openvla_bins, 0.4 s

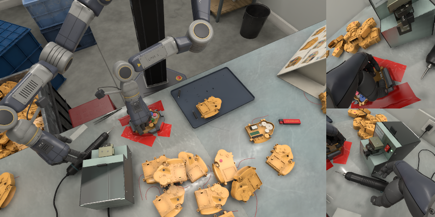R -309 140 696, 17 24 96, 73 62 -28, 60, tips 15 10 124, 23 84 125, 6 85 125, -10 40 66, -21 39 60. L -106 72 800, -5 52 85, -48 -76 43, 14, tips 17 -27 106, 17 -67 107, 6 -44 74, -10 -40 66, -22 -39 59. Base. Camera 738, -4 -51 -86

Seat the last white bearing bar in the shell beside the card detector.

128 128 128 128 128 128 161 128 128 128 128 128 128 128 128 128 128 128 128 128 128 128 128 128 128 128 128 128 17 128 124 128 128 132 128 128 128 128 128 128 128 128 128 128 128 128 128
